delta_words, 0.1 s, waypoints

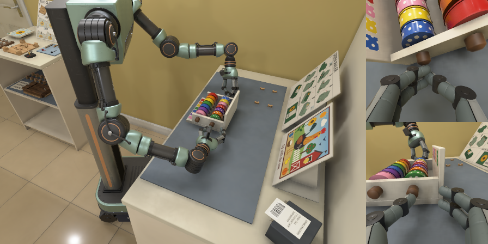R 144 730 787, 42 16 89, 90 0 -43, 35, tips 0 -26 145, 12 26 147, -12 25 147. L 248 731 1060, 0 84 -53, -67 40 63, 0, tips 0 5 145, 12 -3 145, -12 -4 146. Base. Camera 782, 0 66 76, 100 0 0

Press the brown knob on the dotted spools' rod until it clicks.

R right 4 away 8 tipaway 0 open 1t500501500i500500500m500500500 L left 1 near 3 tipaway 0t500499499i500500500m500501500 B500500500
